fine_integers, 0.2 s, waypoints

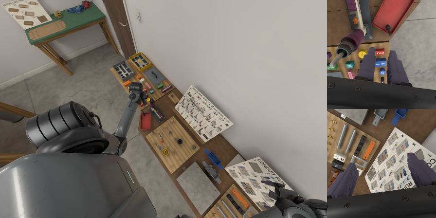R 510 -392 389, 0 0 -100, 74 67 0, 94. L 296 481 256, 0 0 -100, -97 25 0, 25. Base. Camera 195 48 1053, 24 33 -91, 81 -59 0
51015,-39202,38914,-12723,-28721,-58,9400,29562,48145,25610,-19252,24820,-64,2523,0,0,0

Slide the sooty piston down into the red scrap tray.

51073,-39162,38924,-12725,-28725,-58,9400,28004,48042,21110,-18040,25717,-65,2523,-9,15,0
